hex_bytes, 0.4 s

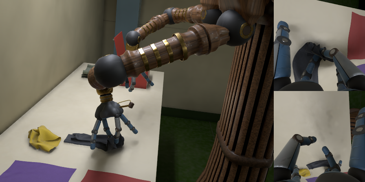R 6 561 1565, 0 100 -1, 35 0 -94, 35, tips 0 -27 179, 143 0 160, 0 27 179, -143 0 161. L -42 686 1180, 27 91 -32, 58 -42 -70, 2, tips 0 13 181, 129 0 171, 0 -9 177, -116 0 177. Base. Camera 739, 3 35 94, 100 -9 0

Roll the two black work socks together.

800800800800800800D1C8008008008008008008008008008008008007FF71B78D5608D66A0FFF800800800800800800800800800800800800800800800
